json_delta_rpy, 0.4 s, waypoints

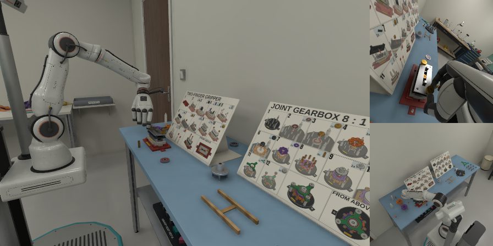R 510 12 73, -4 -3 -100, -26 -96 4, 7, tips 24 45 154, 26 82 156, 9 63 99, -14 59 88, -30 57 79. Base. Camera 232 -1001 387, 43 86 -26, 89 -45 -1

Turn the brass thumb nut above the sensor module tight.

{"arm": {"position": {"x": 1.2, "y": -0.9, "z": -0.4}, "rotation": {"roll": 0.0, "pitch": 0.1, "yaw": 0.0}, "grip": 0.11, "thumb": {"thumb_x": 0.3, "thumb_y": -5.2, "thumb_z": 0.3}, "index": {"index_x": 1.2, "index_y": 6.0, "index_z": 0.2}, "middle": {"middle_x": 0.0, "middle_y": 0.0, "middle_z": 0.1}, "little": {"little_x": 0.4, "little_y": 0.0, "little_z": 0.2}}, "base": {"forward": 0.1, "left": 0.0, "turn_left": 0.0}}
